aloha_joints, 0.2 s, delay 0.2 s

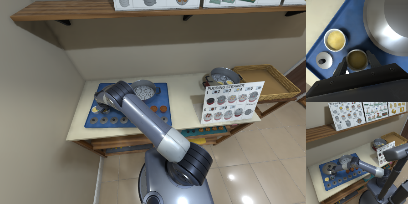R joints -45 78 47 4 38 -11, 532 482 808, 18 24 -96, 80 -61 0, 58. Torso joints 577. Base. Head -6 54. Camera 14 148 1592, 58 -6 -81, -10 -99 0
[-0.781, 1.355, 0.823, 0.072, 0.665, -0.189, 0.52, 0.577, 0.000, 0.000, 0.000, -0.101, 0.949]

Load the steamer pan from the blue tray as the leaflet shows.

[-0.779, 1.346, 0.826, 0.076, 0.673, -0.192, 0.43, 0.577, 0.000, 0.000, 0.000, -0.100, 0.949]
